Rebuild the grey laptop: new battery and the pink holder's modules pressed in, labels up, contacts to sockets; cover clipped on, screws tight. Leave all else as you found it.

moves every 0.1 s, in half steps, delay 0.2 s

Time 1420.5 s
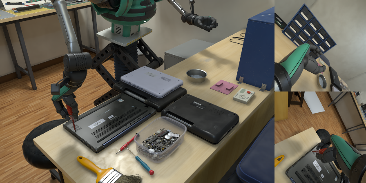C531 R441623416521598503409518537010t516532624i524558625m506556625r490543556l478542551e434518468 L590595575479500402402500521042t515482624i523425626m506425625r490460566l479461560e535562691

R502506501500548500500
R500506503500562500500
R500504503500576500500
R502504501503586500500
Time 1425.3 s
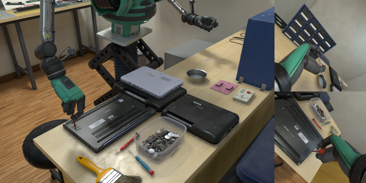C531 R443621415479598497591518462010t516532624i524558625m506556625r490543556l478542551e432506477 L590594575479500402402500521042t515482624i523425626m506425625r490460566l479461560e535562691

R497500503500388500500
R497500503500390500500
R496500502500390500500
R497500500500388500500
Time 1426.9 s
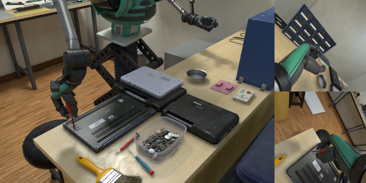C531 R441621415520598505405518527010t516532624i524558625m506556625r490543556l478542551e435515469 L590594575479500402402500521042t515482624i523425626m506425625r490460566l479461560e535562691

R503500497498390499500
R503500500498398499500
R502500501498436499500
R500500500498476499500
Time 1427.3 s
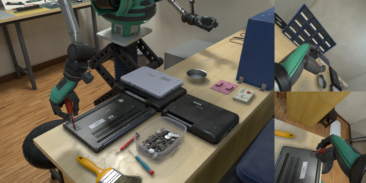C531 R441621415511598519416519449010t516532624i524558625m506556625r490543556l478542551e434508474 L590594575479500402402500521042t515482624i523425626m506425625r490460566l479461560e535562691

hold
hold
hold
hold
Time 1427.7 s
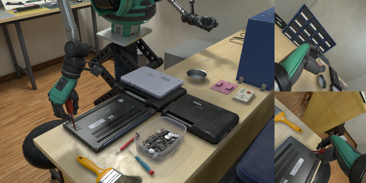C531 R441621415505598521434519427010t516532624i524558625m506556625r490543556l478542551e433506477 L590595575479500402402500521042t515482624i523425626m506425625r490460566l479461560e535562691

R500504503
R500508503
R502508501
R500506500
hold
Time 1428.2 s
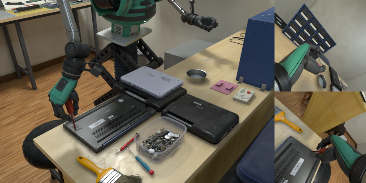C531 R441622415505598521434519427010t516532624i524558625m506556625r490543556l478542551e433506476 L590595575479500402402500521042t515482624i523425626m506425625r490460566l479461560e535562691

hold
R500500500
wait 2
Rt501516495
hold
R498500499
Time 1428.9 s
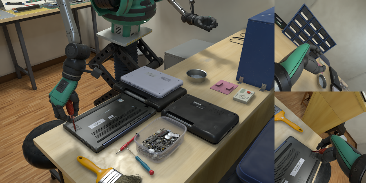C531 R441623415505598520434519427010t516532624i524558625m506556625r490543556l478542551e433507476 L590595575479500402402500521042t515482624i523425626m506425625r490460566l479461560e535562691

hold
hold
hold
R500500500500508500500
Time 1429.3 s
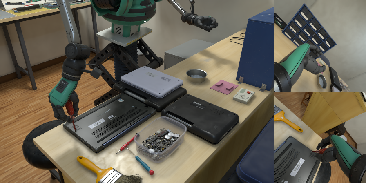C531 R441623415505598521434519427010t516532624i524558625m506556625r490543556l478542551e433507476 L590595575479500402402500521042t515482624i523425626m506425625r490460566l479461560e535562691

R499502502500522500500
R499504502500540500500
R499504504502556501500
R499504504502568501500
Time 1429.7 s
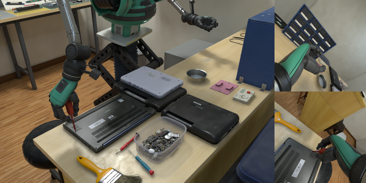C531 R441623415508598520426519435010t516532624i524558625m506556625r490543556l478542551e433507475 L590594575479500402402500521042t515482624i523425626m506425625r490460566l479461560e535562691

R497504503502580501500
R499504504502588501500
R500504503502588501500
R500504503503580500500
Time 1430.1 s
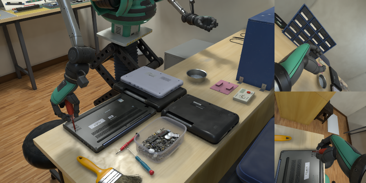C531 R441623416516598513404518480010t516532624i524558625m506556625r490543556l478542551e434511472 L590595575479500402402500521042t515482624i523425626m506425625r490460566l479461560e535562691

R500504503503566500500
R500504503502546501500
R500504503500522500500
hold
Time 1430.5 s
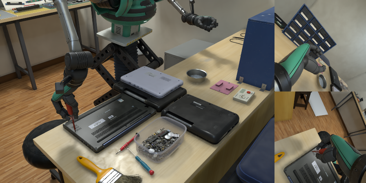C531 R441623416520598504406518528010t516532624i524558625m506556625r490543556l478542551e435517469 L590595575479500402402500521042t515482624i523425626m506425625r490460566l479461560e535562691

hold
hold
R500506500502508501500
R500504500502522501500
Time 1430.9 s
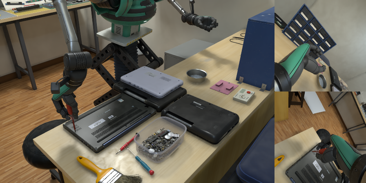C531 R441623416521598502409519537010t516532624i524558625m506556625r490543556l478542551e434517468 L590595575479500402402500521042t515482624i523425626m506425625r490460566l479461560e535562691

R502504501500540500500
R502506501500556500500
R502506501503570500500
R502504501503580500500
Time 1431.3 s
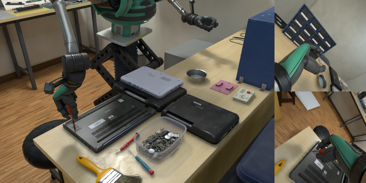C531 R442623416520598497419518555010t516532624i524558625m506556625r490543556l478542551e434519468 L590595575479500402402500521042t515482624i523425626m506425625r490460566l479461560e535562691

R503504503500586500500
R503506503500588500500
R503504500502580501500
R501504498503568500500
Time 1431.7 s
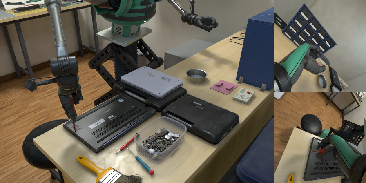C531 R442623416516598486463519591010t516532624i524558625m506556625r490543556l478542551e434523466 L590595575479500402402500521042t515482624i523425626m506425625r490460566l479461560e535562691

R500506500501546498500
R500504500500522500500
hold
hold
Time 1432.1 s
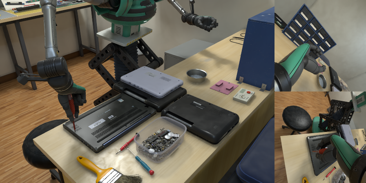C531 R442623416509598482503518598010t516532624i524558625m506556625r490543556l478542551e433524466 L590595575479500402402500521042t515482624i523425626m506425625r490460566l479461560e535562691

hold
R497506500500508500500
R500506500500522500500
R500504500500540500500
R501504498500556500500
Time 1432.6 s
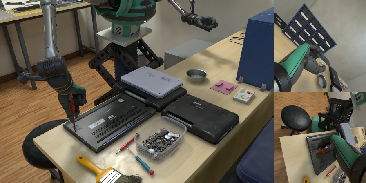C531 R442623416508598481506518598010t516532624i524558625m506556625r490543556l478542551e432524467 L590595575479500402402500521042t515482624i523425626m506425625r490460566l479461560e535562691

R501506498501570498500
R503504497501580498500
R503504497503586500500
R501504498503588500500
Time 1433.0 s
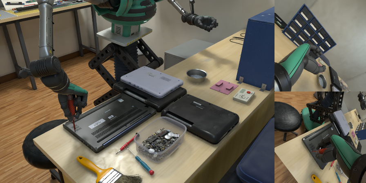C531 R443623416501598479542518589010t516532624i524558625m506556625r490543556l478542551e431522468 L590595575479500402402500521042t515482624i523425626m506425625r490460566l479461560e535562691

R500504497500582500500
R500506500500568500500
R500506500500546500500t503516495
R498506499501522498500
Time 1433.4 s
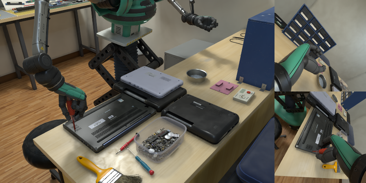C531 R443623415489598483585518549010t516532624i524558625m506556625r490543556l478542551e430518471 L590595575479500402402500521042t515482624i523425626m506425625r490460566l479461560e535562691

hold
R499506502
hold
R499506502500508500500
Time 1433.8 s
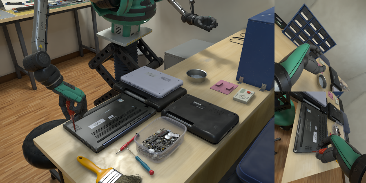C531 R443623415486598486594518530010t516532624i524558625m506556625r490543556l478542551e430516472 L590595575479500402402500521042t515482624i523425626m506425625r490460566l479461560e535562691

R500504500500522500500
R498506499502540501500
R498506499502556501500
R498504499500570500500
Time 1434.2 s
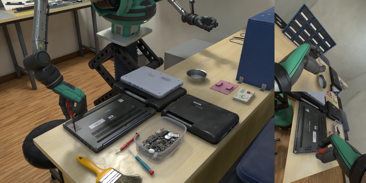C531 R443623415485598486596518523010t516532624i524558625m506556625r490543556l478542551e430515473 L590595575479500402402500521042t515482624i523425626m506425625r490460566l479461560e535562691

R498504499500580500500
R498504499500586500500
R497504497500588500500
R496504499500580500500
